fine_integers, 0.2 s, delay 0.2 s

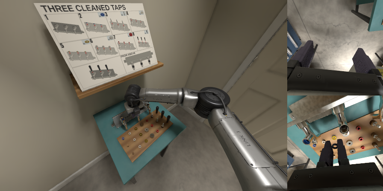R 585 -85 934, 5 2 -100, 14 -99 -1, 14. L 357 353 1175, 0 0 -100, 0 -100 0, 94. Base. Head -19 44. Camera 238 -27 1424, 68 -23 -69, -32 -95 0
58482,-8540,93413,-31144,-2178,-811,1373,35651,35291,117481,31414,22,13,9400,0,0,0,-3287,7669

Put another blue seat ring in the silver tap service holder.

61468,-10454,94662,-31196,-1975,-990,1000,35647,35315,117494,31418,21,7,9400,-2,12,-2,-3285,7669
